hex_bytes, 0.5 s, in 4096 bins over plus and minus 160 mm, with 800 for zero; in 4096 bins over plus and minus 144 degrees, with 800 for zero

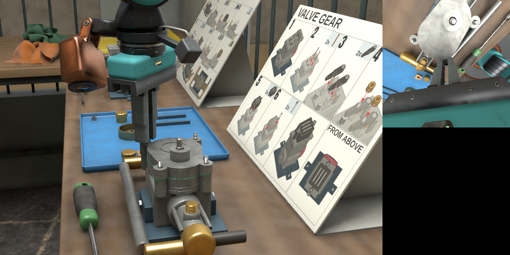R -67 255 674, 0 100 0, -45 0 -89, 9. Camera 373, 0 35 94, 100 0 0

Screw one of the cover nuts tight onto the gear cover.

8038038037FF801B4CFFF
